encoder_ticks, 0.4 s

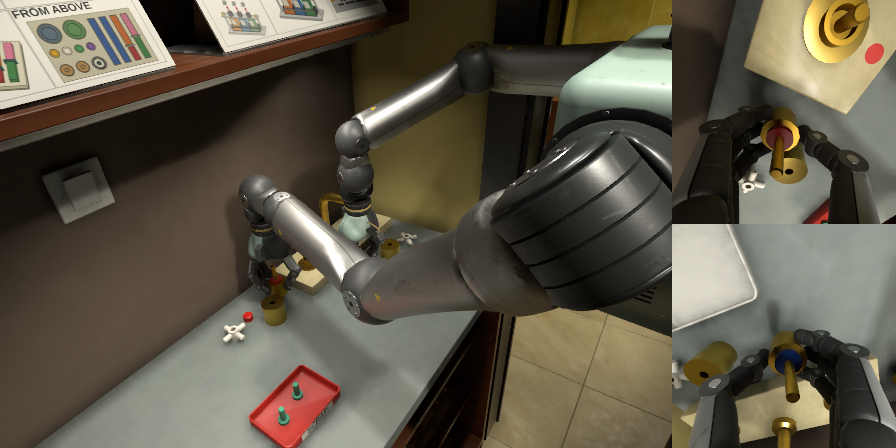R joints 90 10 -111 77 -70 3 81, 569 -44 56, 2 -2 -100, 23 97 -1, 34, tips 0 -23 144, 23 20 145, 0 29 147, -23 19 144. L joints 43 -7 -10 58 9 -102 29, 682 123 50, -2 -1 -100, -90 -45 2, 35, tips 0 23 144, 23 -20 145, 0 -29 147, -23 -18 145. Torso joints 811. Base. Camera 13 564 664, 62 -60 -51, -73 -68 -9
3074,2159,783,2924,1256,2083,2972,34,0,-23,144,23,20,145,0,29,147,-23,19,144,2540,1966,1939,2704,2154,887,2381,35,0,23,144,23,-20,145,0,-29,147,-23,-18,145,811,0,0,2048

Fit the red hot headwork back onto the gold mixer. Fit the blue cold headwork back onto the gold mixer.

3170,2062,727,2832,1288,2116,2738,19,0,-12,140,23,17,144,0,12,143,-23,16,144,2560,1974,1909,2743,2219,825,2537,20,0,11,140,23,-16,144,0,-13,143,-23,-16,144,809,0,0,2048
